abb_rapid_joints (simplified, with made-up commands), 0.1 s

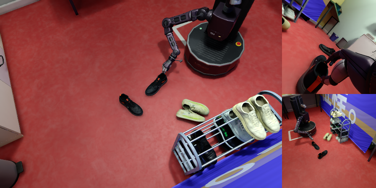R joints 30 61 -77 111 -19 -58 102, 457 -256 148, 34 -6 -94, 92 -17 35, 40, tips 12 13 104, 20 65 105, 5 65 105, -8 33 56, -18 33 50. Torso joints 49. Base. Camera 1335 175 1743, -32 -28 -90, -55 83 -7
MoveAbsJ [30.2,61.1,-77.1,110.8,-19.1,-57.9,102.0], v10, fine, tool0;
g_MoveTo 39.6;
Set_thumb [12.5,13.0,104.0];
Set_index [20.4,65.4,104.9];
Set_middle [5.2,64.9,105.3];
Set_ring [-8.3,33.4,55.9];
Set_little [-18.1,32.5,50.4];
Set_torso [48.9];
Set_base [0.0,0.0,0.0];

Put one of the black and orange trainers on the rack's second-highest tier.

MoveAbsJ [29.4,60.2,-77.0,108.5,-20.3,-56.9,103.3], v100, fine, tool0;
g_MoveTo 40.0;
Set_thumb [12.5,13.2,104.0];
Set_index [20.3,65.4,104.9];
Set_middle [5.2,65.1,105.3];
Set_ring [-8.4,33.4,55.9];
Set_little [-17.9,32.5,50.5];
Set_base [0.2,-0.1,0.0];
